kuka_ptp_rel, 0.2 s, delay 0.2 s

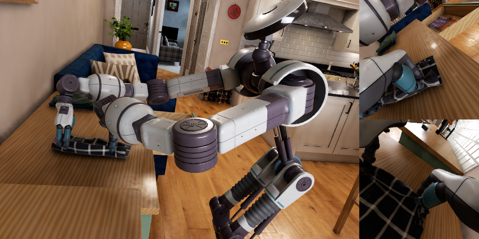R joints 91 15 -50 52 83 -80 -65, 896 -32 868, 1 0 -100, 2 100 0, 0, tips 24 53 153, 29 72 153, 4 61 154. L joints 103 34 -89 94 100 -53 -38, 700 -32 866, -1 0 -100, -1 100 0, 0, tips 21 -41 152, 30 -59 154, 10 -59 153. Torso joints 443. Base. Camera 659 1045 1436, -20 -91 -35, -98 16 15

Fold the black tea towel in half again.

R: GRIP(0.3)
